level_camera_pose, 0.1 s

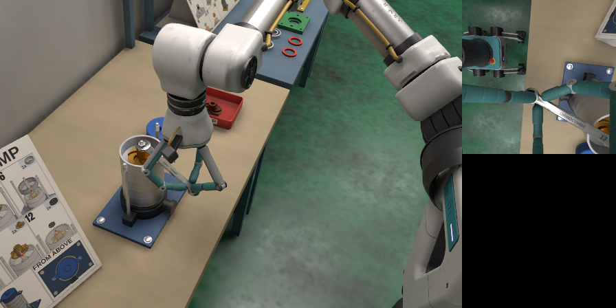R -2 626 497, 8 99 -8, -70 11 70, 10, tips 0 -11 166, 11 4 167, -11 4 167. Base. Camera 1573, 9 71 70, 99 -12 0
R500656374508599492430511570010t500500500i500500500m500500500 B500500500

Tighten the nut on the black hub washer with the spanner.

R494657369506599491446511584000t500499501i495500497m506499497
